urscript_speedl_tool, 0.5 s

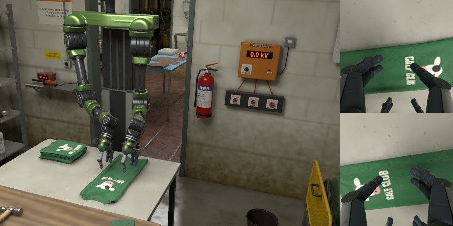R -329 889 1619, 0 100 1, 34 -1 94, 59, tips 0 -39 145, 12 38 147, -12 38 147. L -188 881 1576, 0 100 0, -49 0 -87, 60, tips 0 39 145, 12 -38 147, -12 -38 147. Base. Camera 1768, 1 33 94, 100 -4 0

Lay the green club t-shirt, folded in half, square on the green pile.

speedl(in_tool([-0.008, 0.001, 0.049, 0.01, 0.01, -0.06]), a=5) # right
rq_move(134) # right
set_thumb([0.000, 0.000, 0.000]) # right
set_index([0.000, 0.000, 0.000]) # right
set_middle([0.000, 0.000, 0.000]) # right
speedl(in_tool([-0.012, 0.005, 0.051, -0.01, 0.01, -0.27]), a=5) # left
rq_move(133) # left
set_thumb([0.000, 0.000, 0.000]) # left
set_index([0.000, 0.000, 0.000]) # left
set_middle([0.000, 0.000, 0.000]) # left
set_base([0.000, 0.000, 0.000])
